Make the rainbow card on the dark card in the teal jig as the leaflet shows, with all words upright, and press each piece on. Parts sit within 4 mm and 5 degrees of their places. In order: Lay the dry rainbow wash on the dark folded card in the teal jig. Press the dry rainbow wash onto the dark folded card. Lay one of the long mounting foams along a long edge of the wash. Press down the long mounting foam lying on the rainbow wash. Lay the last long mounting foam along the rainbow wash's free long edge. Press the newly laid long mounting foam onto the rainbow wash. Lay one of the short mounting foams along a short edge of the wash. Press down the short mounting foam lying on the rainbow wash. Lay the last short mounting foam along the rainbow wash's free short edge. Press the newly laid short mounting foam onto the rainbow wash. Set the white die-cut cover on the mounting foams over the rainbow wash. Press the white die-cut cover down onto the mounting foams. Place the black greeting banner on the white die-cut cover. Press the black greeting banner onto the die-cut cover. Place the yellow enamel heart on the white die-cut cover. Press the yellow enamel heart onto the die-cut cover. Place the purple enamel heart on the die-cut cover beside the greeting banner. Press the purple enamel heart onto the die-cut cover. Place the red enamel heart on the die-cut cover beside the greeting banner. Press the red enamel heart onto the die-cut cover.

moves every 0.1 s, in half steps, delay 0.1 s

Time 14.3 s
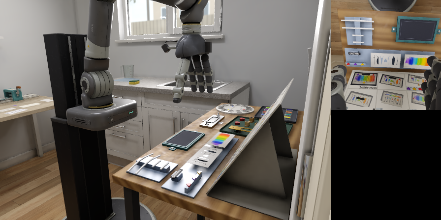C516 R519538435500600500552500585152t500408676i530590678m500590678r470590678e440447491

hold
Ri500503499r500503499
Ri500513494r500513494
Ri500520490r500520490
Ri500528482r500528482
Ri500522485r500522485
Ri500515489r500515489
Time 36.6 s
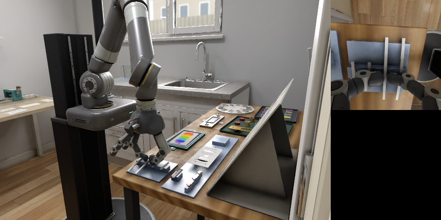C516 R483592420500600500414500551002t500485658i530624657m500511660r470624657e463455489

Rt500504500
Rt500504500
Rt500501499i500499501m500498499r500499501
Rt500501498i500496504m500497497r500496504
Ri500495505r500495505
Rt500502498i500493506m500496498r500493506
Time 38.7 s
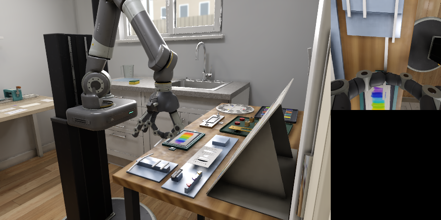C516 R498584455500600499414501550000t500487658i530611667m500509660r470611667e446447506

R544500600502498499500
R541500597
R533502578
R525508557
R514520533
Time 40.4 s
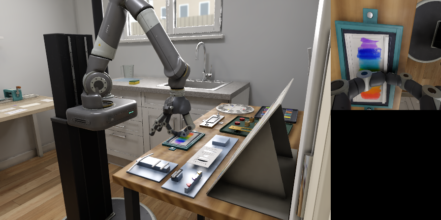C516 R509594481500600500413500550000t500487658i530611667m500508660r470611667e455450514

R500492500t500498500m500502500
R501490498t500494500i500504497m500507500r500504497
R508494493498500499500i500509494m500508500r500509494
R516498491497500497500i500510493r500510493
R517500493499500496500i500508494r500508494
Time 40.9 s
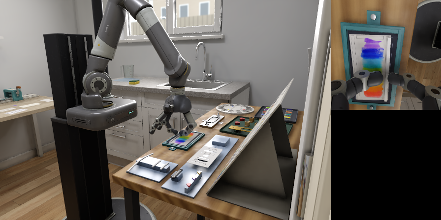C516 R511593479502600499413502550011t500482658i530618662m500515660r470618662e454449514

R513502494499500496500i500506495r500506495
R505506494497500497500e508504512
R501508498e510506514
R501510502e509504508
R500510500i500501499r500501499e509504504
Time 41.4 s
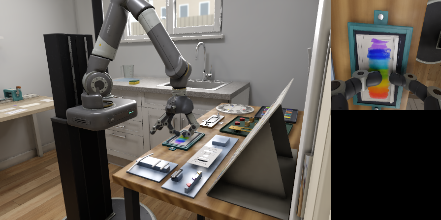C516 R513594478504600498413504550012t500481658i530624658m500516659r470624658e456450516

R500512500m500502502
R502512499
R502512499m500503504
Rm500503505
Rm500504506
Rm500504507
R502508499t500498500m500506508
R502492499m500507508e492498507
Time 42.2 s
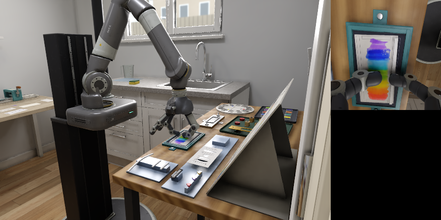C516 R512595478503600498413504550011t500481658i530624657m500515657r470624657e457451516

R501472498m500508508e476492509
R494448493e453482497
R487434483m500500498e436476479
R474454460m500497496
R460480435501500502500m500496496
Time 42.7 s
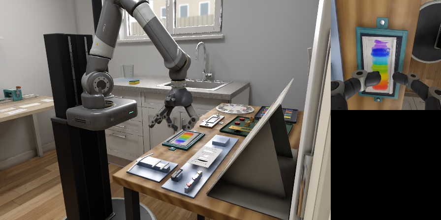C516 R511583475504600498413505550019t500479658i530625657m500522663r470625657e444446513

R446496416
R436500402501502504500m500499499
R431500397
R433500399501500502500
R432500397501500504500
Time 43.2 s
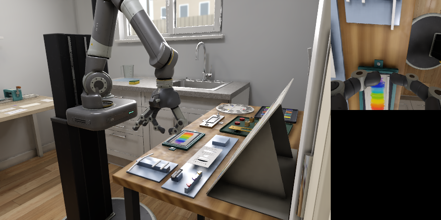C516 R494582450502600499413503550017t500479658i530625657m500519660r470625657e445446505

R435502398
R441506405
R447510418
R462510442501500502500
R477506465
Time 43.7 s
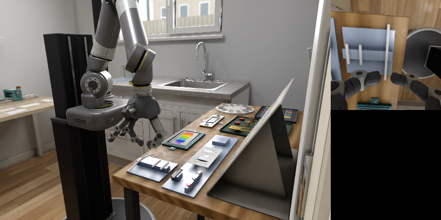C516 R477583425501600500413501550017t500479658i530625657m500519660r470625657e455450496

R490502486
R497500497498502501500
hold
hold
R502506501
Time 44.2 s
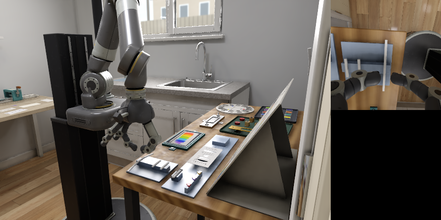C516 R475584422500600500414500551017t500479658i530625657m500519660r470625657e456451495

R504514505
R504524507
R504530507
R504526505
R501518504
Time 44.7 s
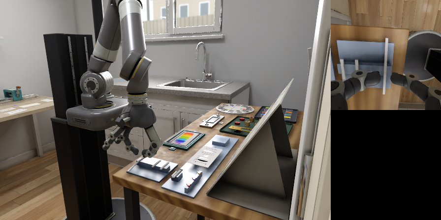C516 R476589423500600500414500551017t500479658i530625657m500519660r470625657e461453493

R501510502
R500506500
hold
hold
hold
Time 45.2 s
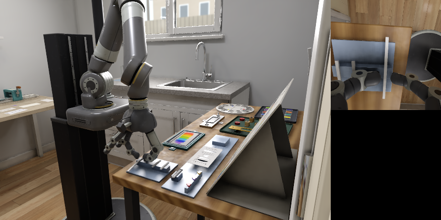C516 R476591424500600500414500551017t500479658i530625657m500519660r470625657e462454493

R500500500t500505500m500495500
hold
Rm500495500
Rt500504500m500495500
Rt500504500m500495500
Rt500504500m500495500
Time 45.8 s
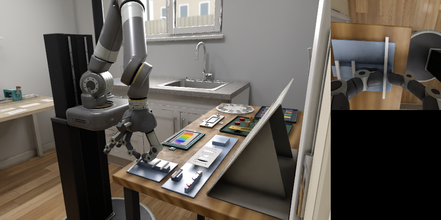C516 R476592424500600500414500551005t500484658i530625657m500512660r470625657e462454493

Rt500504500m500495500
Rt500504500
R500502500t500505499
Rt500501498i500498502m500497497r500498502
Ri500494505r500494505
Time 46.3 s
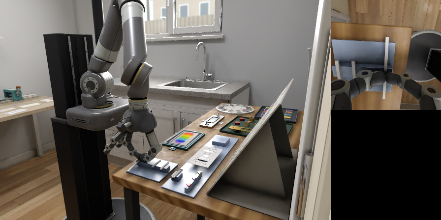C516 R477592423500600500414500551000t500488659i530624657m500509661r470624657e462454493

Ri500493506m500496497r500493506
Ri500492506r500492506
Rt500502499i500493506r500493506
Ri500493505r500493505
R500496500
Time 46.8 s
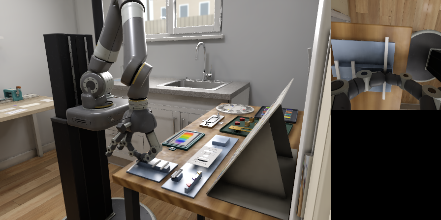C516 R476592424500600500414500551000t500487658i530614666m500508660r470614666e462454493

R500486500i500498501r500498501
R502474501i500499501r500499501
R506464507
R518466520
R534478538
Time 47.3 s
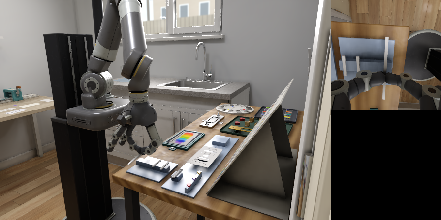C516 R478585426500600500414500551000t500487658i530611668m500508660r470611668e456451497

R551492554i500500499r500500499
R566498570
R573500579
R577500584500498500500
R578500583
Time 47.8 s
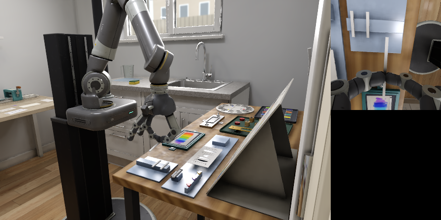C516 R497584445500600500414500550000t500487658i530611667m500508660r470611667e455449507

R578500583
R578500581
R575500580
R567502572
R552504558
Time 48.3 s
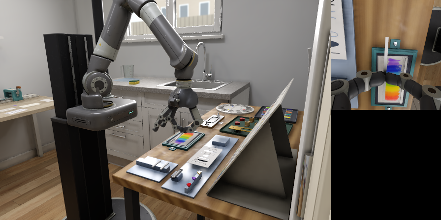C516 R518584467500600500413500550000t500487658i530611667m500508660r470611667e460452517

R534512538
R518526520
R506536507
R502538499
R499530498
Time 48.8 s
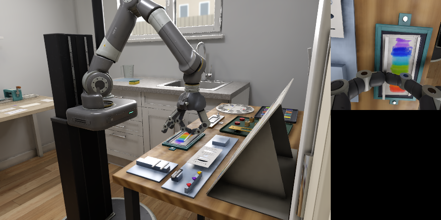C516 R523591473500600500413500550000t500487658i530611667m500508660r470611667e467456520

R499520498500498500500
R498514501
R500508500
hold
hold
R500500500t500501500m500498499
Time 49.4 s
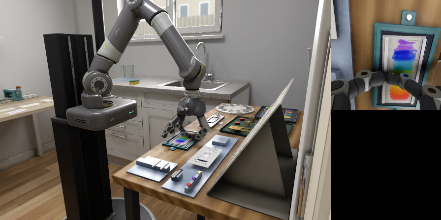C516 R523594473500600500413500549000t500487658i530611667m500508660r470611667e469457520

R500498500t500499500m500499500
R500494500t500498500m500502500
R502490499t500497500i500501499m500504500r500501499
R508492493499500496500t500495500i500507495m500508500r500507495
R514496490498500494500i500509494m500507500r500509494
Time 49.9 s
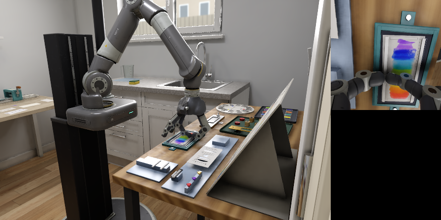C516 R523593473500600500413500549003t500485658i530611667m500511660r470611666e468457520

R514500490496500495500i500508494r500508494
R512504492497500497500i500507495r500507495
R507506496i500505496r500505496
R504508499499500498500i500504497r500504497
R500510500
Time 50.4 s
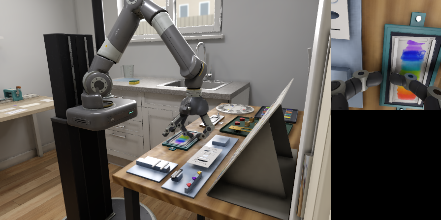C516 R527594470503600498413504549012t500481658i530623658m500516660r470623658e470458520

R498512501
R500512500
R502512499m500502503
R502512499m500503505
hold
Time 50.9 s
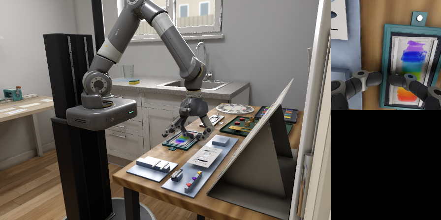C516 R526595471504600498413504549011t500481658i530625657m500515657r470625657e470458520

Rm500504506
Rm500504507
R502508499t500498500m500506508
R502494499m500507508
R499476498m500508507
R494452493
R489434484m500500499
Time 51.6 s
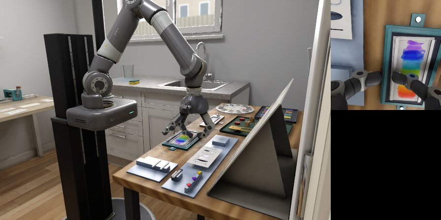C516 R526588470504600498413505549020t500479658i530625657m500522664r470625657e466455520

R479452462501500502500m500497496
R469480436501500504500m500496496
R458496412503502503500
R449498398503502503500
R444500393501500504500
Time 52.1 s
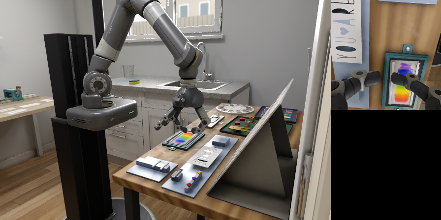C516 R516582451502600500413502550017t500479658i530625657m500519660r470625657e464453511

R444500393501500504500
R446500393501502504500
R446502395501502504500
R451506404501500504500
R457510417501500504500
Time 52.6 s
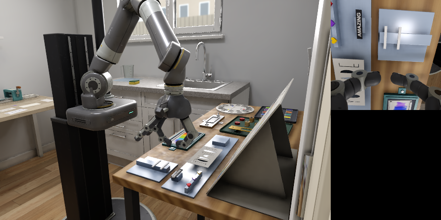C516 R501582422498600502413498550017t500479658i530625657m500519660r470625657e471458496

R468510441
R481506464
R491502484
hold
hold
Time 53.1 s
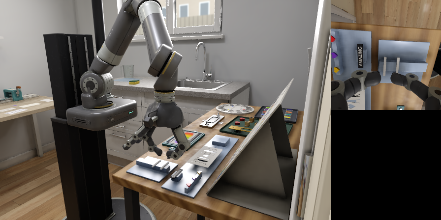C516 R496584412497600502414497550017t500479658i530625657m500519660r470625657e473461490

hold
R500506500
R500512500
R499522498500502500500
R498530499
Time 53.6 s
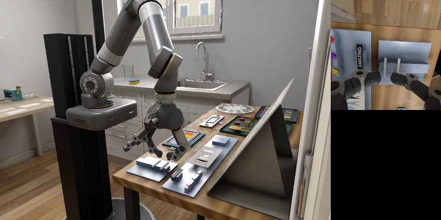C516 R496587412497600502414497551017t500479658i530625657m500519660r470625657e475462489

R498528499
R499518498
R500510500
hold
hold
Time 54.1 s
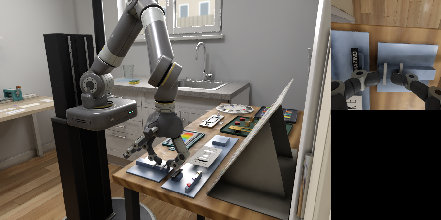C516 R496591412497600502414497551017t500479658i530625657m500519660r470625657e477464488

R500500500
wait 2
Rt500503500m500495500
R500502500t500504500
Rt500504500m500495500
R500502500t500504500m500494500
Rt500504500m500495500
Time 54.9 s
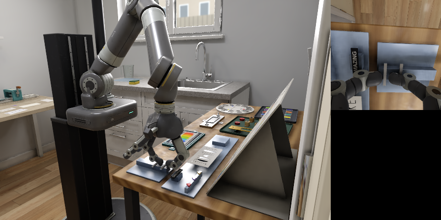C516 R496592412497600502414497551008t500482658i530625657m500514660r470625657e477464488

Rt500504500m500494500
Rt500504500
Rt500504500
Rt500504500
Rt500500499m500498499
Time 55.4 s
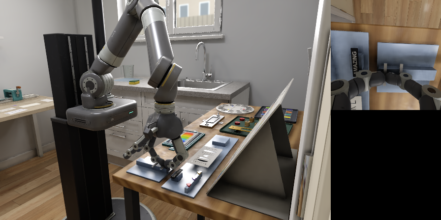C516 R496592412497600502414497551000t500487659i530625657m500509661r470625657e477464488

Rt500501498i500498502m500496497r500498502
Ri500495504r500495504
Rt500502499i500494505m500495498r500494505
Ri500495504m500496498r500495504
Ri500494505r500494505
hold
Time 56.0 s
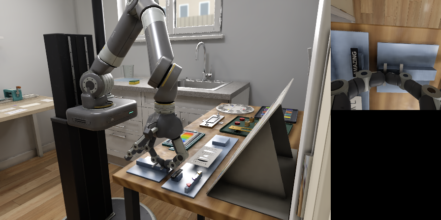C516 R496592412497600502414497551000t500486658i530619662m500508660r470619662e477464488

R500492500
R500484500i500499500r500499500
R502474506501496502500
R507470517501490502500
R516478539500478500500i500497502r500497502
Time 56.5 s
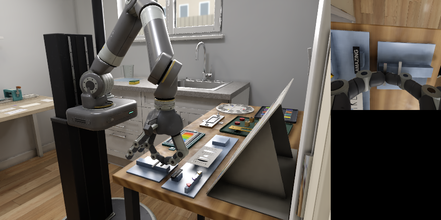C516 R496587413497600502413496549000t500486658i530614665m500508660r470614665e475461490

R523490564501464502500
R532498589499450502500
R539500605499440502500
R538500610501436502500
R541500611501436502500
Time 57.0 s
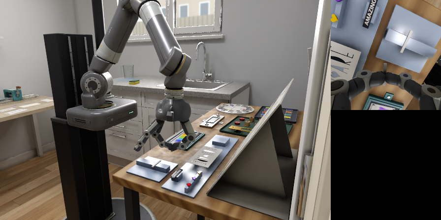C516 R504585435495600499400495506000t500486658i530611667m500508660r470611667e465454502

R541500611501436502500
R541500611501436504500
R541500611501438504500
R540500609501438502500
R538500608501438502500
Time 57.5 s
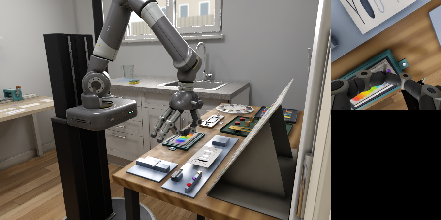C516 R516585467494600495416492447000t500486658i530611667m500508660r470611667e458451511

R537502604501440502500
R531510585501452502500
R522520562501464502500
R513530536502480499500
R506534515502492499500
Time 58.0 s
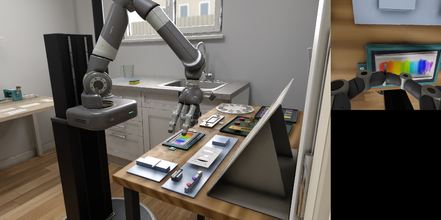C516 R524589490495600492449490414000t500486658i530611667m500508660r470611667e460452517

R501528502
R500518500
R499510498
R499506498
hold
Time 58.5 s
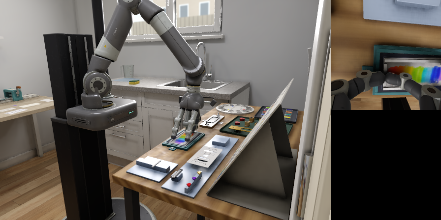C516 R525594491496600492451491413000t500487658i530611667m500508661r470611667e463454517

hold
R499502498m500497499
R499500498t500501500m500499500
R499496498t500499500m500501500
R500492500t500497500m500502500
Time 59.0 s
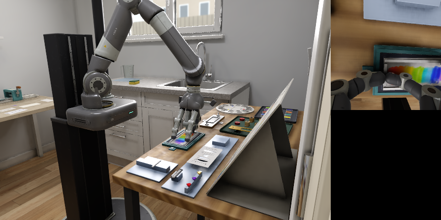C516 R525594491496600492451491413000t500487658i530611667m500509661r470611667e463454517

R504492507503500497500t500493500i500505497m500509499r500505497
R508494514507500496500t500495500i500509493r500509493
R509500516509500495500i500510492r500510492
R508504512509500495500i500508493r500508493
R504506505i500506495r500506495
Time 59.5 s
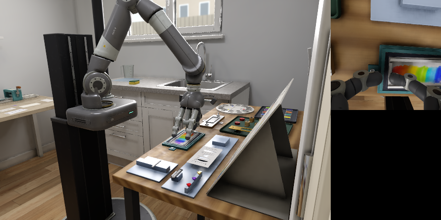C516 R527593494499600497451497413012t500481658i530620661m500517660r470620661e462453515

R499508502
R499510502
R500510500
R500510500502500499500m500500501
R501512502m500500502
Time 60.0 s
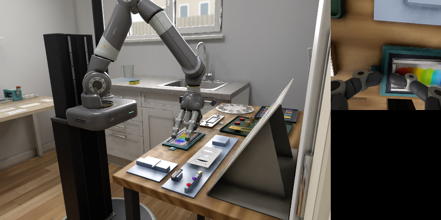C516 R527594494499600499450499413012t500481658i530624657m500517658r470624657e463453515

Rm500500503
Rm500500504
Rm500501505
Rm500501506
R501508502t500498500m500503506
R501494502m500504506
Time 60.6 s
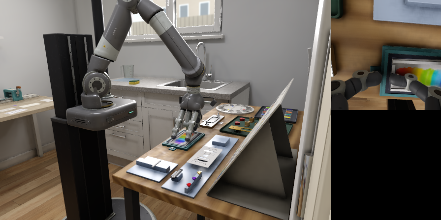C516 R527594494500600499450499413012t500481658i530624657m500516658r470624657e463453515

R501478502m500504506
R496452495500504500500m500504504
R492434486500508500500m500500499
R484450465500520500500m500499496
R475476443500532500500
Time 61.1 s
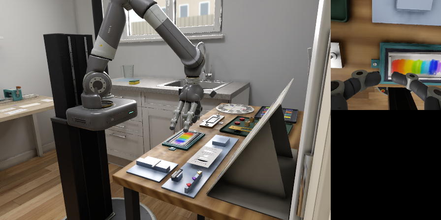C516 R525583491500600499444499417017t500479658i530624657m500519662r470624657e453449513

R464492421501546502500m500499498
R456498405501556502500
R451502397499558502500
R451500396499560502500
R451500397499560502500
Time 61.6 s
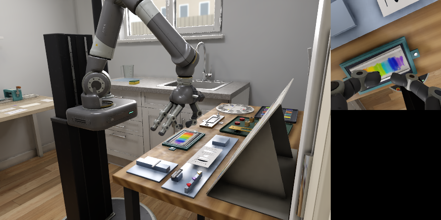C516 R513582465498600500410499457016t500479658i530624657m500518660r470624657e452448507

R451500396499560502500
R453500395498560501500
R451500397498558501500
R451502397499560502500
R453504397499558502500
